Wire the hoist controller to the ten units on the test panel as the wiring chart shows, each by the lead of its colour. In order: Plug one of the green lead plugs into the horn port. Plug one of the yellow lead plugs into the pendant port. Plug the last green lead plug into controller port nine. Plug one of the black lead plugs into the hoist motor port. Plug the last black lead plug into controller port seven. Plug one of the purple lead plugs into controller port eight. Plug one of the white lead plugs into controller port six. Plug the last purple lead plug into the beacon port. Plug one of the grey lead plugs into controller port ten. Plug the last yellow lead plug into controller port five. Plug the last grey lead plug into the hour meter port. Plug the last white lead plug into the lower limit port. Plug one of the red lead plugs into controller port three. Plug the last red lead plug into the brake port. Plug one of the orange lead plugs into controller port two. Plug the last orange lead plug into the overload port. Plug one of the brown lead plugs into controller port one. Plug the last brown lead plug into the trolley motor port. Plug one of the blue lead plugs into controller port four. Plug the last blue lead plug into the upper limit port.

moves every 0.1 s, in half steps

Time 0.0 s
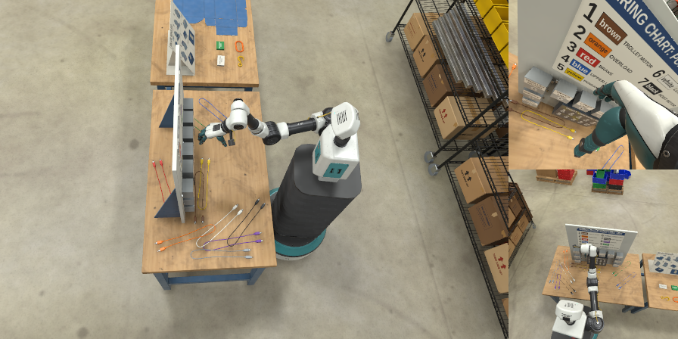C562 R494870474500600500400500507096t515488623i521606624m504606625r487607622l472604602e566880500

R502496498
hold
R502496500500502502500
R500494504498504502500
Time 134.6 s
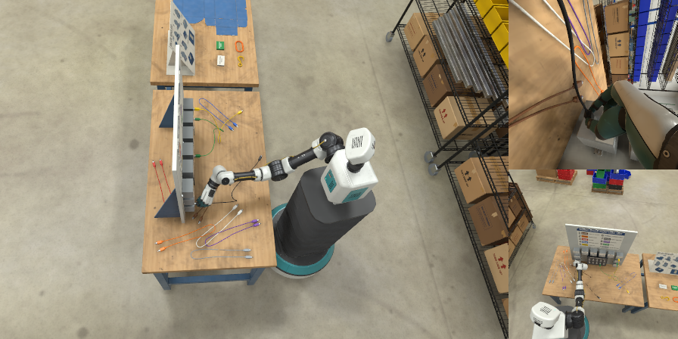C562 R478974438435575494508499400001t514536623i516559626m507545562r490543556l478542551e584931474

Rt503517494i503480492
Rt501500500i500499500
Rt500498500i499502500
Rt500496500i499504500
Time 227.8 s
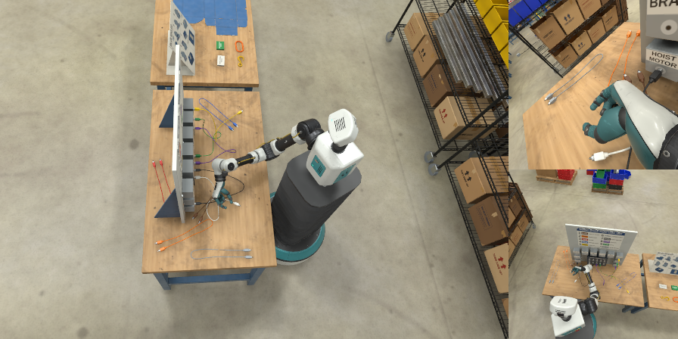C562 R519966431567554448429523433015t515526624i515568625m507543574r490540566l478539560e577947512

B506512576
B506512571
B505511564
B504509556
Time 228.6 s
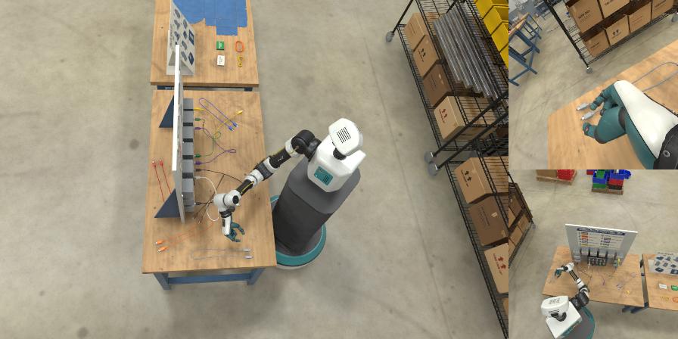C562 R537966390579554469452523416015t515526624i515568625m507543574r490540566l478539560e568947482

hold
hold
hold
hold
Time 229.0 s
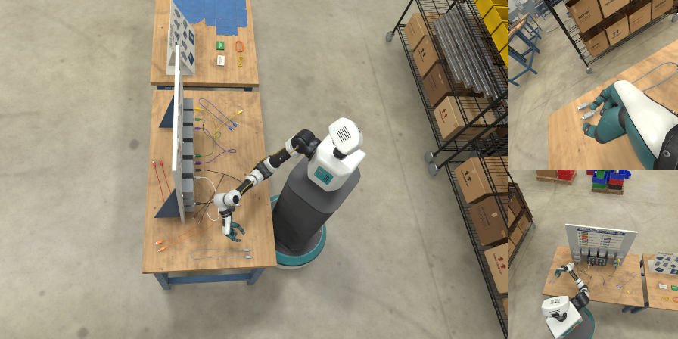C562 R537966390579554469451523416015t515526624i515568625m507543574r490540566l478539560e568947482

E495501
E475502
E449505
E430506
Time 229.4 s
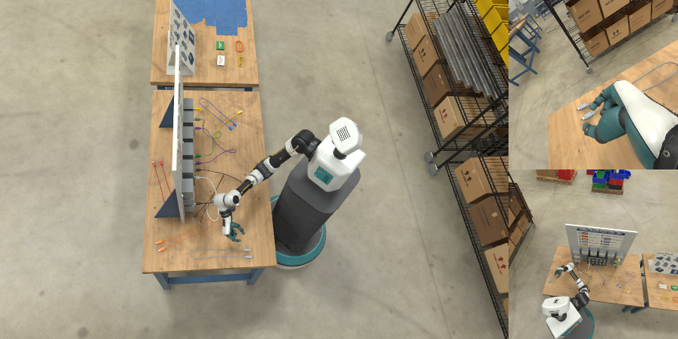C562 R537966390579554469451523416015t515526624i515568625m507543574r490540566l478539560e568947482

E432506
E454504
hold
hold
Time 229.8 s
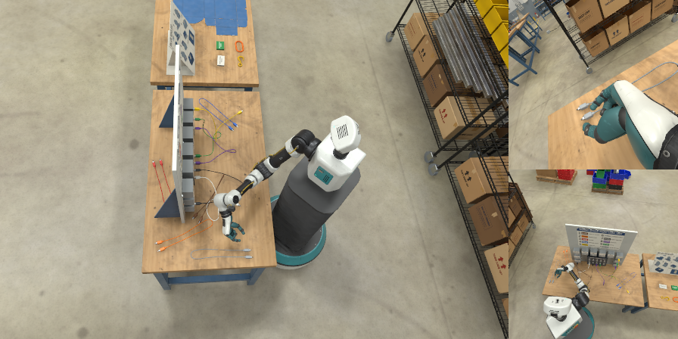C562 R537966390579554469451523416015t515526624i515568625m507543574r490540566l478539560e568947482

hold
hold
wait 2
R503504484496488506500
R504510464493476512500
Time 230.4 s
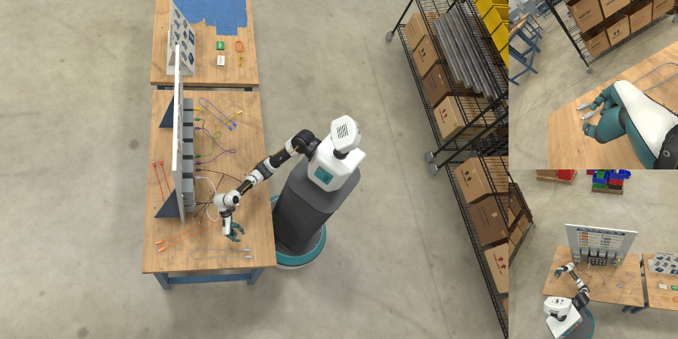C562 R537966389579554471454521414015t515526624i515568625m507543574r490540566l478539560e568947480

R507516448491466518500
R509518442489462521500
R513516439487460523500
R515516441487460523500
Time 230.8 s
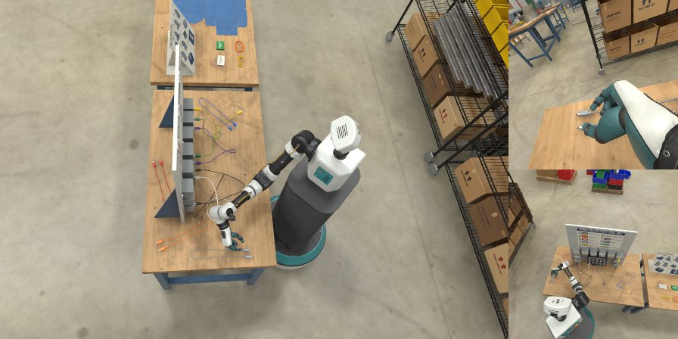C562 R538971378576563487476509403015t515526624i515568625m507543574r490540566l478539560e566942461

R515518449489462521500
R514522459489468517500
R511534477493482512500
R506544492498494506500
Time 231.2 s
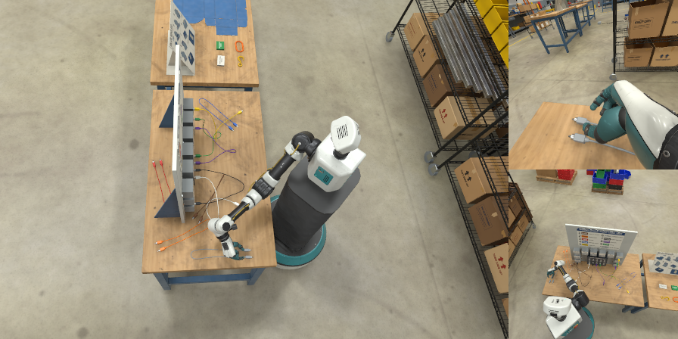C562 R540977370570571499498500400015t515526624i515568625m507543574r490540566l478539560e564933447

R504530500
hold
R502498500500500502500
hold
hold
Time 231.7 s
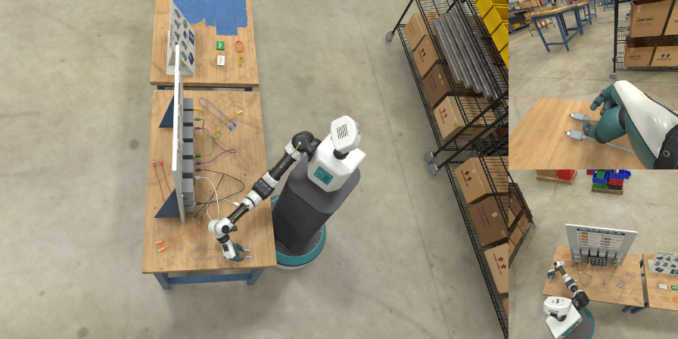C562 R540982370569572499498500400015t515526624i515568625m507543574r490540566l478539560e564932446

R510502501
R516508499500498500500
R522514497
R522514497
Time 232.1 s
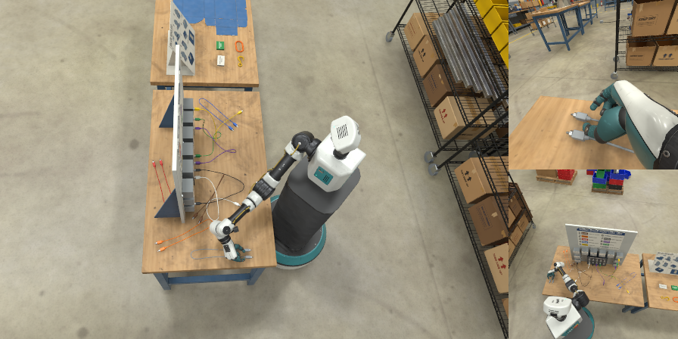C562 R543984369569572500499500400015t515526624i515568625m507543574r490540566l478539560e565933446

R522514499
R520512499
R516512499
R514508499
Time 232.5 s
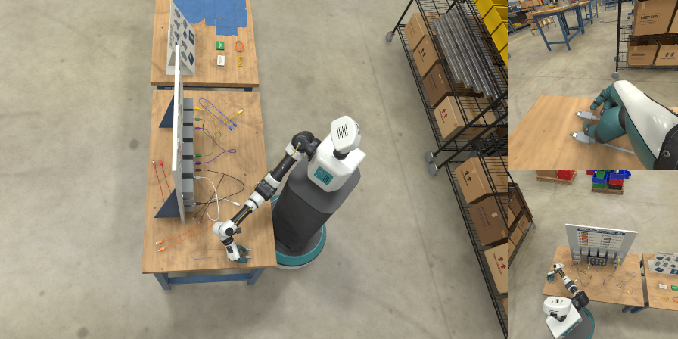C562 R546987369569572499499500400015t515526624i515568625m507543574r490540566l478539560e568935446

R508502498
hold
hold
Rt500505500i500495500
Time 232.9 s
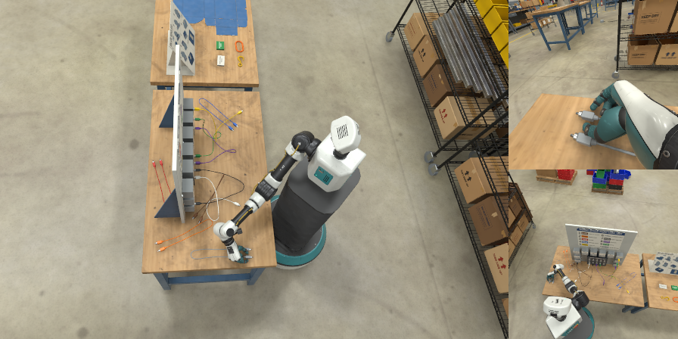C562 R547988369569572500499500400015t515526624i515568625m507543574r490540566l478539560e568935446

hold
Ri500495500
Rt500504500i500495500
Ri500495500
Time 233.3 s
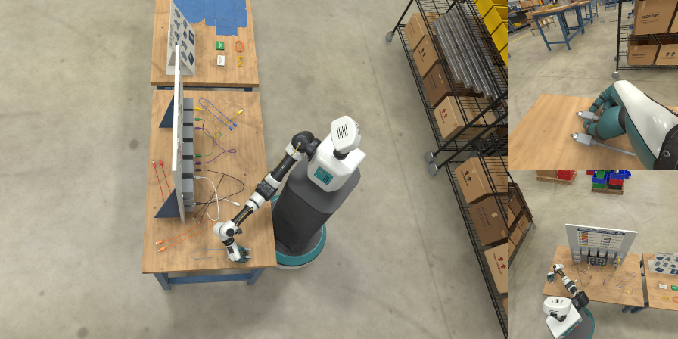C562 R547988369569572500499500400006t515532624i515562626m507543574r490540566l478539560e568935446

Rt500504500i501495500
Rt500504500i500498500
Rt500504498i501495498m500500499
Rt501509497i502489496m500500497r500500498l501500498
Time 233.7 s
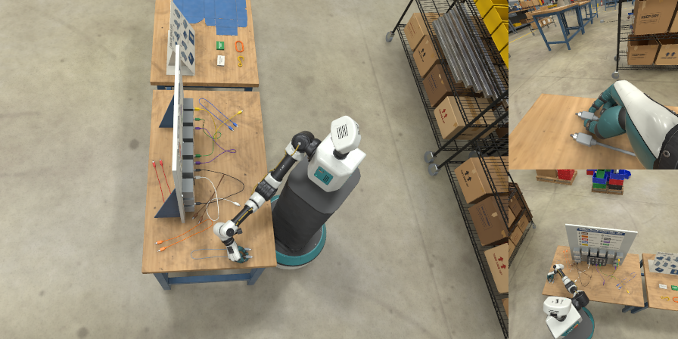C562 R547988369569572500499500400004t515533625i516560626m507543574r490540566l478539560e568935446

Rt501513495i502485494r500500497
Rm500500497l501500497
Rt501514496i502487496m500500497r500500497
Rm500500497r500500497l500500498
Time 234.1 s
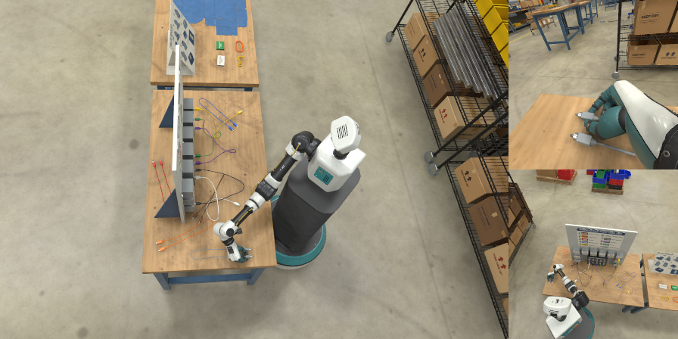C562 R547988369569572500499500400003t515534624i516558625m507543570r491540562l479539556e568935446

Rm500500497l500500498
Rt502513496i502487495m500500497r500500497l500500498
R502492502
R502470502m500500497r499501497l500501498
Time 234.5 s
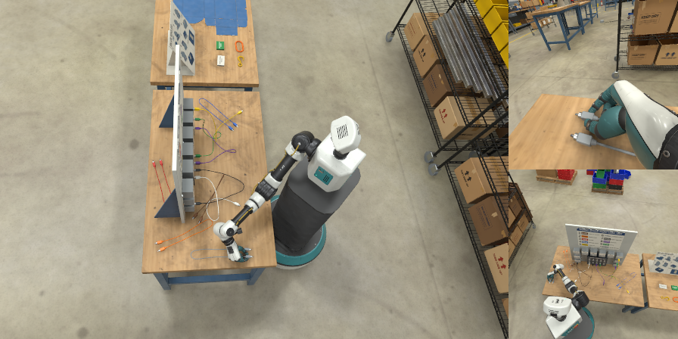C562 R547987369569572500499500400003t515534624i516558625m507544567r491540559l479539554e568935446

R500442502
R488418507504506500500m500500497l500501498
R473410517510512499500
R454408530514524499500m500501498r500501499l500501499
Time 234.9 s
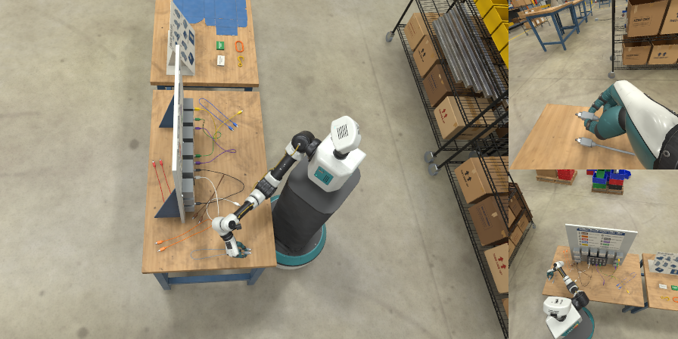C562 R543971371569572498493504400003t515534624i516558625m507544563r490541557l478541552e568938450

R444416543520534501500
R439434555522540503500
R441450561522544505500r500502499
R444464565522546507500
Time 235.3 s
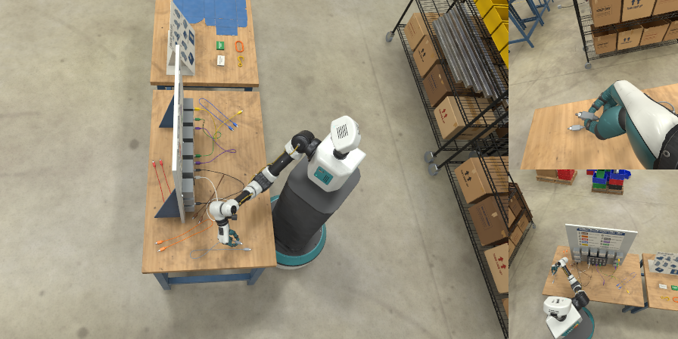C562 R529958383565575489463518409003t515534624i516558625m507545563r490543556l478542551e564940460

R446468565522548507500
R453472561520544507500
R459474556516540507500
R467480546512534507500
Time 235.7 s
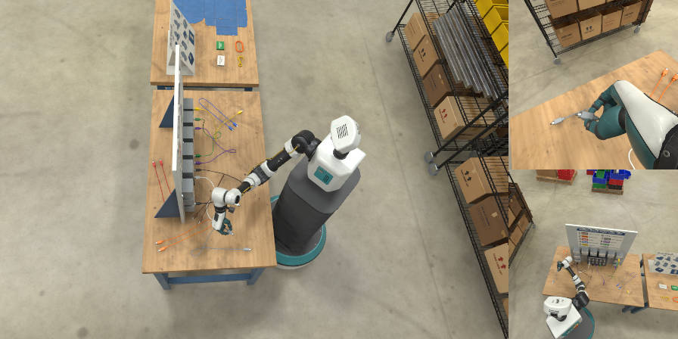C562 R519953395556580479436526428003t515534624i516558625m507545563r490543556l478542551e562942471

R476482537510526505500
R489488521506514502500
hold
R502498500
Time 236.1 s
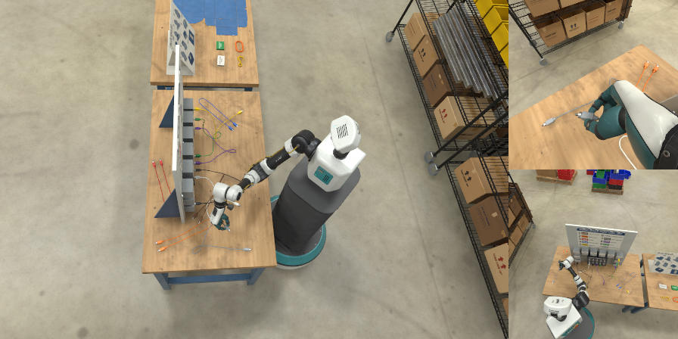C562 R516952398553582477429527435003t515534624i516558625m507545563r490543556l478542551e561942475

hold
hold
hold
B499502495
B495506481
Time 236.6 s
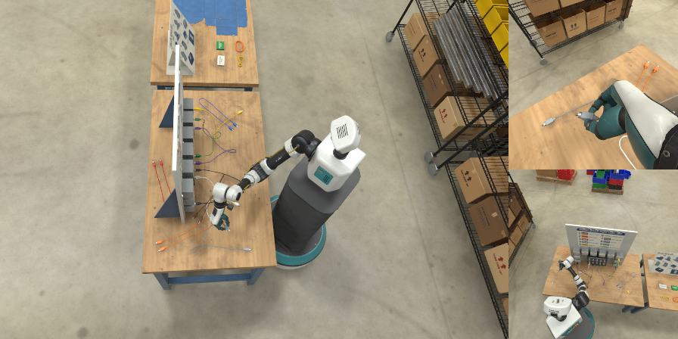C562 R516952399553582477429528436003t515534624i516558625m507545563r490543556l478542551e561942475

B490511464
B486516450
B485518444
B487516449
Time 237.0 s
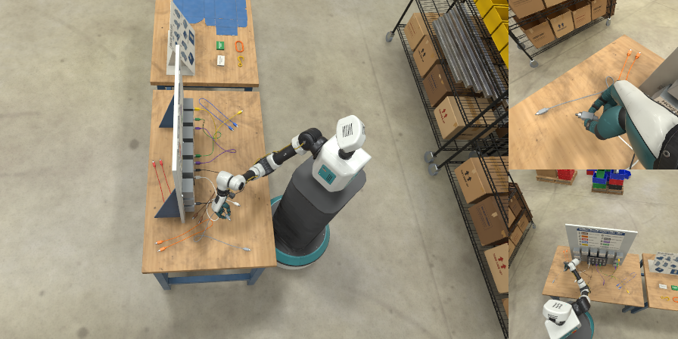C562 R516952414550582471422528444003t515534624i516558625m507545563r490543556l478542551e572942486

B490512460
B495506480
hold
hold
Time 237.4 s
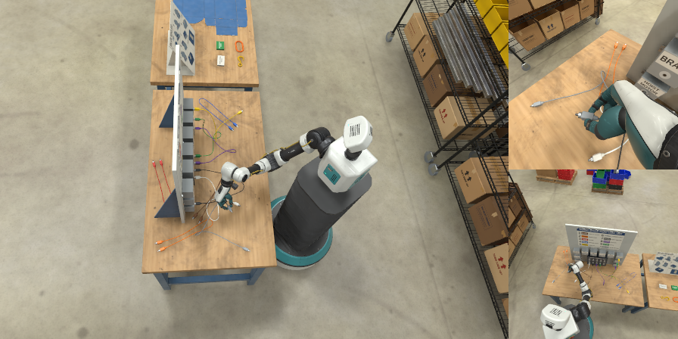C562 R518952426547582467417527451003t515534624i516558625m507545563r490543556l478542551e578942492

hold
hold
hold
hold
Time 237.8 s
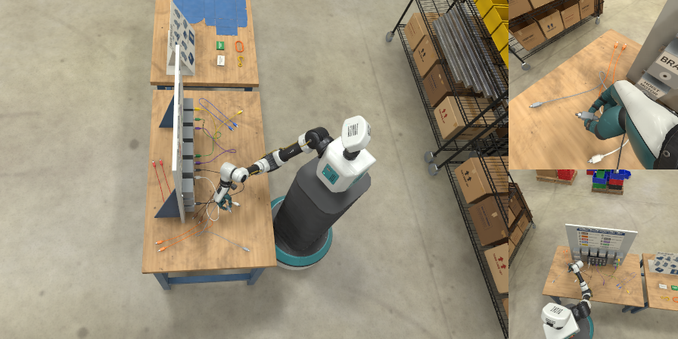C562 R518952426547582467417527451003t515534624i516558625m507545563r490543556l478542551e578942491

hold
hold
hold
hold
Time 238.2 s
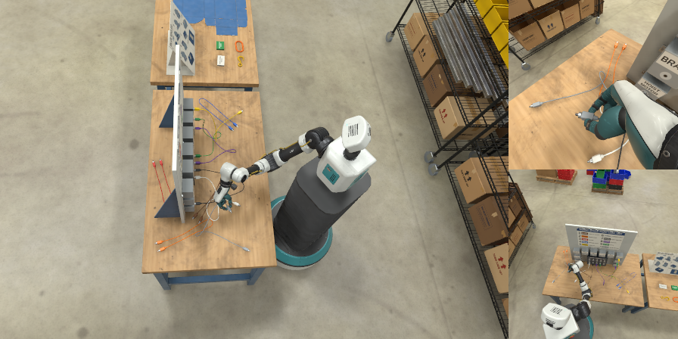C562 R518952426547582467417528451003t515534624i516558625m507545563r490543556l478542551e578942491

R495484519503514504500
R486472539505528507500
R480466556505540509500
R478466564505546509500
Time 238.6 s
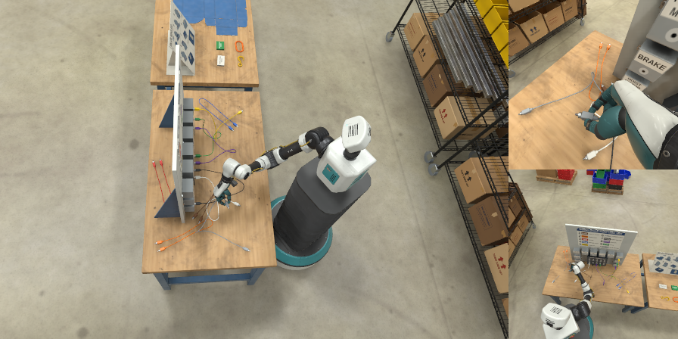C562 R515949431540584463411526463003t515534624i516558625m507545563r490543556l478542551e578942498

R477470572506550511500
R477474574506552511500t503513496l500500499
R479480576506554511500
R481484576504554512500
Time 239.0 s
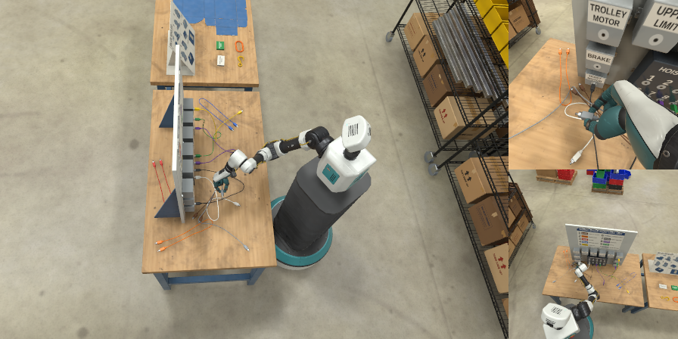C562 R508943448514588455402518504003t516534624i516558625m507545563r490543556l478542551e579941511

R482488578504552514500
R482492580504552514500
R484496581502552514500
R486496581502552514500
